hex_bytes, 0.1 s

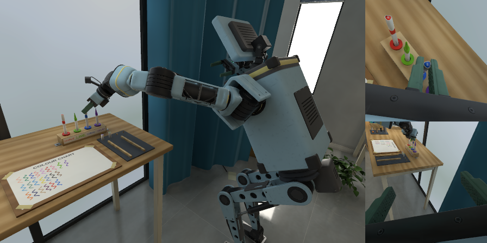R 223 172 1236, -91 24 -33, -40 -36 84, 110. L -442 346 876, -71 70 -2, -2 0 100, 10. Base. Camera 472, 2 40 92, 100 -6 0

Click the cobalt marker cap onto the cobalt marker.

8008008008008008000007DB802828800800800FFE800800800
